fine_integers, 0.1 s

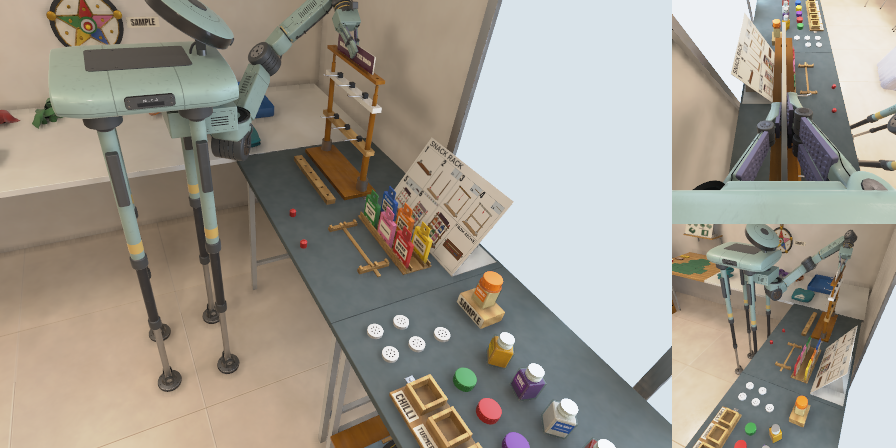R 698 54 1299, -1 -76 -64, -100 0 1, 5. Base. Camera -90 -1319 1772, 39 68 -62, 90 -43 9
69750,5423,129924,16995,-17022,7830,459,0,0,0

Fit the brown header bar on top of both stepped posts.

70241,5503,129266,17022,-17005,7862,26,-8,-13,-1
